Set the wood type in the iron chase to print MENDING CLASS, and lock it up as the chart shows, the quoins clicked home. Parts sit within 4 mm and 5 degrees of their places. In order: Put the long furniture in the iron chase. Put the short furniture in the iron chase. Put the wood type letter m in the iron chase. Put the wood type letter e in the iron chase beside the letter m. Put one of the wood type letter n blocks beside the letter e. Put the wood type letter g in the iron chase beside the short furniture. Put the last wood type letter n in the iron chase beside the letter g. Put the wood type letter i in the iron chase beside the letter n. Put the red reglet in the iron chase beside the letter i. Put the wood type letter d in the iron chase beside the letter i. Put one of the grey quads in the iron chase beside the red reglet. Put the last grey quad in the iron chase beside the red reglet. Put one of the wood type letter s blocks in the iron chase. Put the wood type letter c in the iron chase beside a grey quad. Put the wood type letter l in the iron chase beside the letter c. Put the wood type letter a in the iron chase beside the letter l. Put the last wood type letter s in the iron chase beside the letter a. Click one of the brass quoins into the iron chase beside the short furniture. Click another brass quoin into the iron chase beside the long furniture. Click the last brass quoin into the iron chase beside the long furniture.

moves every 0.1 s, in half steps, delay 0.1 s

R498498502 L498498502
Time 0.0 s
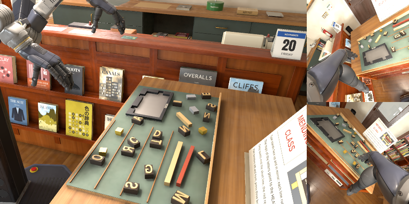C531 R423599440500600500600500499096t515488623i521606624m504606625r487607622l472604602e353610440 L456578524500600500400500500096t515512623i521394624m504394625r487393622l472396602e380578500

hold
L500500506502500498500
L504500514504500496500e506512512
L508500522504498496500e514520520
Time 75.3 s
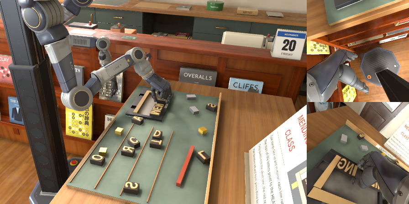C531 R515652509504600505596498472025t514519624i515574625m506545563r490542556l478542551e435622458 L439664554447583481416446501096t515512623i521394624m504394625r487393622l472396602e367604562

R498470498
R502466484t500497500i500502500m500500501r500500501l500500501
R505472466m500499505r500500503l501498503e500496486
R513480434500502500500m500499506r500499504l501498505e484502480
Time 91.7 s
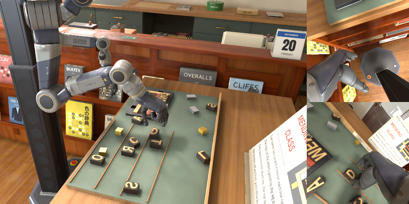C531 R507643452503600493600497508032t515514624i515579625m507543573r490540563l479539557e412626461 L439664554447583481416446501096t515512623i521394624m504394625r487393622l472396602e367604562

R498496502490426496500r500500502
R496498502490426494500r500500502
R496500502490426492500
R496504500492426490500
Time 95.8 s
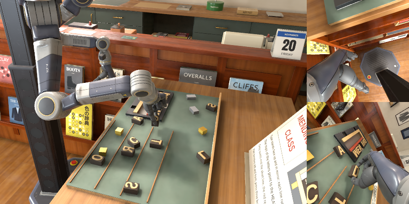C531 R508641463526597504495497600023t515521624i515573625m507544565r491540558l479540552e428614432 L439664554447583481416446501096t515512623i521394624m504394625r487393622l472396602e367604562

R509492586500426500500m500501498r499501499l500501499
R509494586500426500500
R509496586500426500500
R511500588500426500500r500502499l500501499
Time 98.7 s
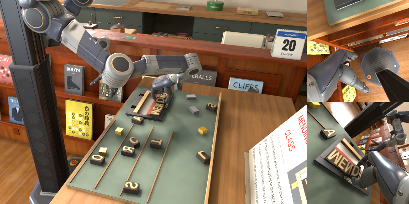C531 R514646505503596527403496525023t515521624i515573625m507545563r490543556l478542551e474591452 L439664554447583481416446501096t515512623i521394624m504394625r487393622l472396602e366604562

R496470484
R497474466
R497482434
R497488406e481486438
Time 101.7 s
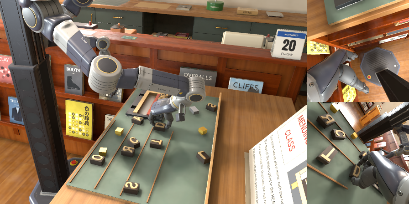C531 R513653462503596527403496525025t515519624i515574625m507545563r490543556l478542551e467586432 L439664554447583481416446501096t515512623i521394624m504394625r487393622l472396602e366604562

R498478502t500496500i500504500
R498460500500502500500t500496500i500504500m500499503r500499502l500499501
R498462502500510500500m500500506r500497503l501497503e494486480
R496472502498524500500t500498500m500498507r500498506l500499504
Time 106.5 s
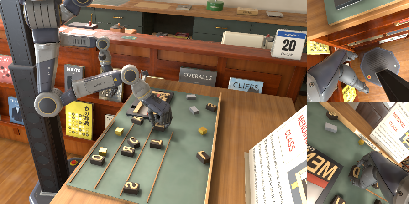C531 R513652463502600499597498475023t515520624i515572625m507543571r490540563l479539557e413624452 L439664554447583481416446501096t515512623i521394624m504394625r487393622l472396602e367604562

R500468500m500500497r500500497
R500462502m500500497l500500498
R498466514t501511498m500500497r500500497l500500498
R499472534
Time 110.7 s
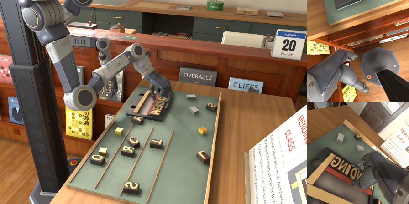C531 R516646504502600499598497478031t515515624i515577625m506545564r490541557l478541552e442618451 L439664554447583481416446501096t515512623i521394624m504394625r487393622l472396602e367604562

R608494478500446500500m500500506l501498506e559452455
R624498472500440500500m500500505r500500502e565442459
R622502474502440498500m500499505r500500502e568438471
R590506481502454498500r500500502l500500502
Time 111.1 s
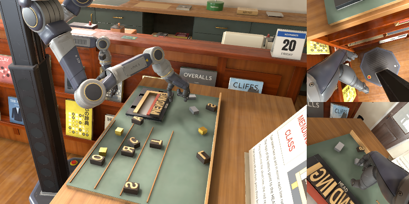C531 R540645500501600499598499518031t515515624i515578625m506544572r490540563l479539558e457605443 L439664554447583481416446501096t515512623i521394624m504394625r487393622l472396602e367604562

R554512487502472496500r500500502
R524508496m500500501r500500502
Rr500500502
hold
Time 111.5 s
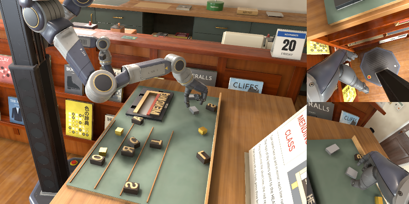C531 R551647497503600501593497536031t515515624i515578625m506543574r490540565l478539559e461602443 L439664554447583481416446501096t515512623i521394624m504394625r487393622l472396602e366603562

R498502500500500500500
hold
hold
R498514502t500504500i500496500
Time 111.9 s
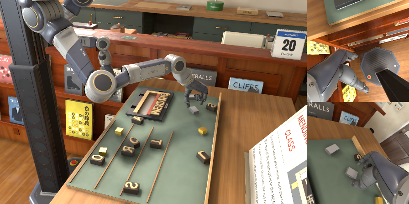C531 R551648497503600501593497536031t515515624i515578625m506543574r490540566l478539559e461602443 L439664554447583481416446501096t515512623i521394624m504394625r487393622l472396602e366603562

R498528502500498500500t500505500i500495500
R498528502i500495500
R498522500t500504500i500496500
Rt500501500
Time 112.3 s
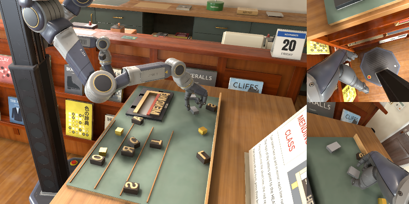C531 R551653497502600501593497537024t515520624i515573625m506543574r490540566l478539559e460603444 L439664554447583481416446501096t515512623i521394624m504394625r487393622l472396602e366603562

Rt501506500i501493499m500500498r500500498l500500499
Rt501500500i500499500m500501500r500501500l501500500
Rt500504499i500495499m500500499r500500499l500500499
Rt500502500i499498500m500500501r500500501l500500501
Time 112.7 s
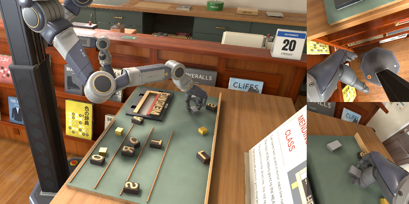C531 R551654497503600501593497537018t515523624i516568625m506544573r490540565l479539559e460603444 L439664554447583481416446501096t515512623i521394624m504394625r487393622l472396602e366603562

Rt499503500i499496500
Rt500502501
Rt500503500i500496500
R498496502t500504500i500496500
R498488502t500504500i501495500
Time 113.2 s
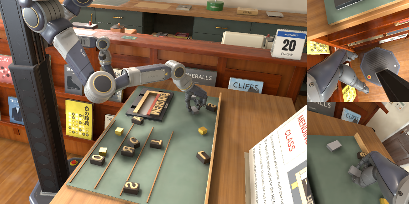C531 R551654497503600501593497537013t515526624i515565625m506543574r490540566l478539560e460603444 L439664554447583481416446501096t515512623i521394624m504394625r487393622l472396602e366603562

R498480500t500502499i500498499
R498470500t500506498i501494498m500500498r500500498l501500498
R496462500t501511497i502490497m500500497r500500497
R482464498500492500500l501500497e498492480
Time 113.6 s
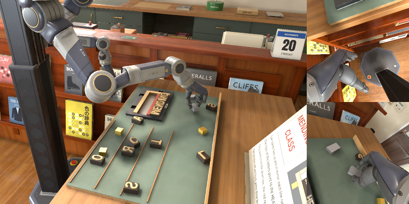C531 R551648497503600501593497537012t515527624i515564625m507543572r490540564l479539558e461602443 L439664554447583481416446501096t515512623i521394624m504394625r487393622l472396602e366603562

R464470495500484500500m500500497r500500497l501500497
R434478487500470500500i501490497m500500497r500500497
R406486483500456502500m500500497r500500497l500500498
R390490482500448502500m500500497r500500497l500500498e429520455
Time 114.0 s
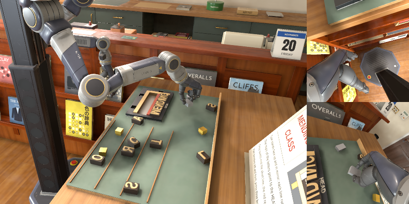C531 R537643495503600501583497556011t515528624i516564625m507544569r490540561l479539555e452605435 L439664554447583481416446501096t515512623i521394624m504394625r487393622l472396602e366604562

R386494480500444500500e427516457
R386498480500444500500m500500497r500501497l500501498e427514465
R386502482500444502500e432512473
R388506482500446502500m500500497l500501498e436508479
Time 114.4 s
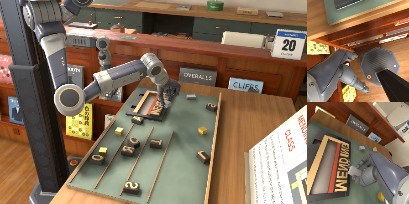C531 R512642491503600502553497585011t515528624i516564625m507544566r491540558l479540553e435608427 L439664554447583481416446501096t515512623i521394624m504394625r487393622l472396602e367604562

R396508484500450502500
R422514487500462502500m500501498r499501499l500501499
R452520493500476504500
R476514498500488504500
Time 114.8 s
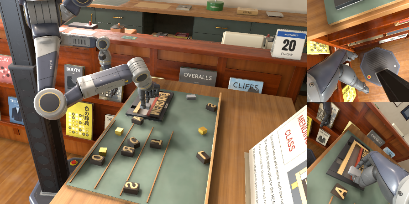C531 R495645488502600503527497596012t515528624i516564625m507544563r490541557l478541552e424610426 L438664554447583481416446501096t515512623i521394624m504394625r487393622l472396602e367604562

Rr500501499l500501499
hold
hold
R498508500500502502500
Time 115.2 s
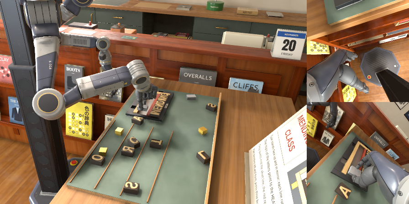C531 R495646488501600503526497597012t515528624i516564625m507545563r490542556l478542551e424610426 L439664554447583481416446501096t515512623i521394624m504394625r487393622l472396602e367604562

R498516500500504502500
R500516500
R500514502500502500500
R498512502
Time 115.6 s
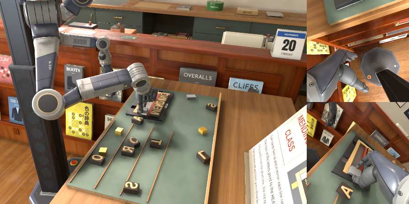C531 R495649488500600503528497596012t515528624i516564625m507545563r490542556l478542551e423611427 L439664554447583481416446501096t515512623i521394624m504394625r487393622l472396602e367604562

R498508500t502511498r500501500
R498504498
R500502498
R500502498
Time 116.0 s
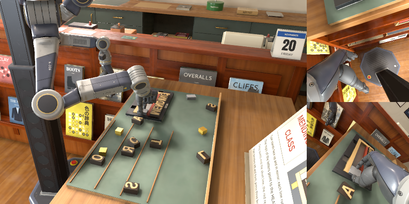C531 R495651487499600503528497596012t516528624i516564625m507545563r490543556l478542551e423611427 L439664554447583481416446501096t515512623i521394624m504394625r487393622l472396602e367604562

hold
R498498500
hold
Rt501507498i501492498
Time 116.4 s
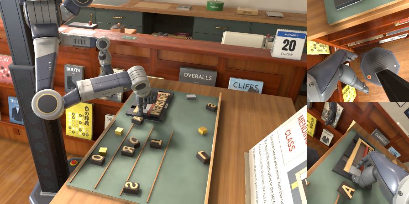C531 R495651487499600503528497596011t516528624i516564625m507545563r490543556l478542551e423611427 L439664554447583481416446501096t515512623i521394624m504394625r487393622l472396602e367604562

R498500500t500502499i500497499
Rt500499500i500501500
R498500502t500498500i500502500
R498498502t500497500i500503500
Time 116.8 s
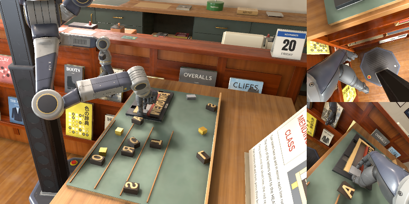C531 R495651487500600503528497596014t516527624i515566625m507545563r490543556l478542551e423612427 L439664554447583481416446501096t515512623i521394624m504394625r487393622l472396602e367604562

R498484502t500495500i500504500
R500470502m500499502r500499502l500499501
R510466510500498498500i500503500m500499506r500497503l500498504
R524470522498494496500r500498506l501497504
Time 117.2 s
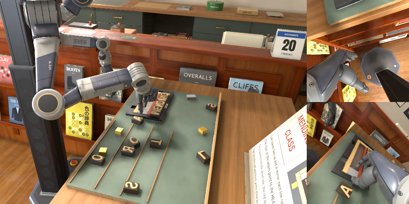C531 R496646488500600503527497596020t516522624i515570625m507544565r490542558l478541552e425610426 L439664554447583481416446501096t515512623i521394624m504394625r487393622l472396602e367604562

R549480539498488494500m500500506r500499504l501498505
R573488555498484490500m499500506r500500503l501500503e596470509
R585492565498484486500r500500502l500500503e604466520
R587492569498484486500m500500502r500500502l500500503e601466534
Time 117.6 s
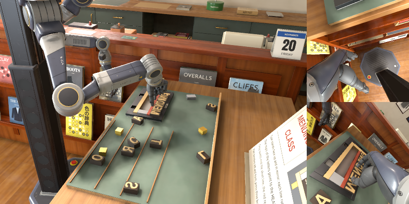C531 R511643498506600501517498599020t516522624i515571625m506543573r490540562l479539557e445604428 L439664554447583481416446501096t515512623i521394624m504394625r487393622l472396602e367604562

R587494569500482486500m500500501r500500502l500500502e593466547
R587498567500482484500r500500502e587464555
R587502567500482484500r500500502l501500501
R587504567500482484500r500500502
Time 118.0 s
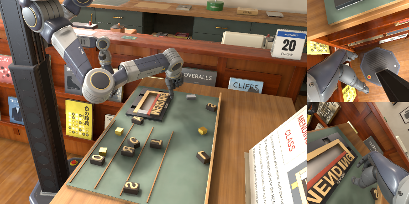C531 R531643513516599502502498600020t516522624i515571625m506543574r490540565l479539559e465596440 L439664554447583481416446501096t515512623i521394624m504394625r487393622l472396602e366603562

R585508563500482486500
R581512559502484486500
R559518543502488488500
R534522525500492492500
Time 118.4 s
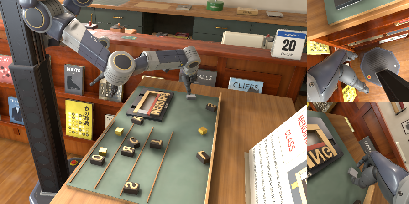C531 R548645526524597505490498599020t516522624i515571625m506543574r490540566l479539560e477589458 L439664554447583481416446501096t515512623i521394624m504394625r487393622l472396602e366603562

R514514508
R502504500
hold
hold
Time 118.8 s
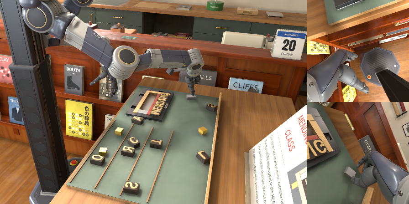C531 R550647527525597505488498599020t516522624i515571625m506543574r490540566l479539560e478588462 L439664554447583481416446501096t515512623i521394624m504394625r487393622l472396602e366603562

hold
hold
R500514500
R500530498502500500500
R498530500
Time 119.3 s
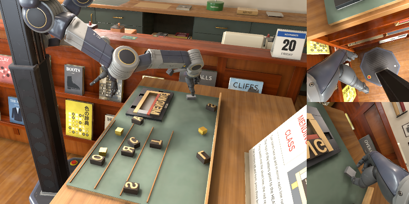C531 R551650527525597505489498599020t516522624i515571625m506543574r490540566l479539560e477589463 L439664554447583481416446501096t515512623i521394624m504394625r487393622l472396602e366603562

R496522500
R496510500
hold
R498498500
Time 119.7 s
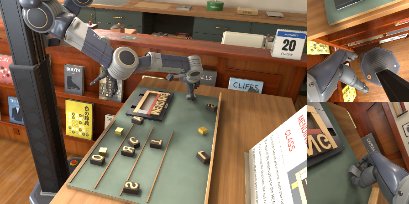C531 R550654527525597506489497599020t516522624i515571625m506543574r490540566l479539560e477590465 L439664554447583481416446501096t515512623i521394624m504394625r487393622l472396602e366603562

hold
Rt500503500i500497500
Rt500504500i500496500
hold
Rt499504500i499496500
Rt499503500i499496500
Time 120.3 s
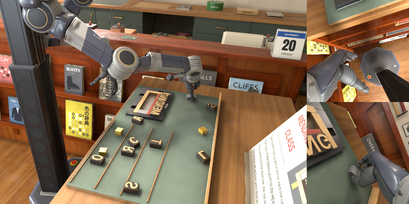C531 R551654527525597506489497599015t516526624i516568625m506543574r490540566l479539560e477590465 L439664554447583481416446501096t515512623i521394624m504394625r487393622l472396602e366603562

Rt500503500i500496500
Rt500499500
R498498500t500503499i501496499
Rt501508498i501492498m500500498r500500497l500500498
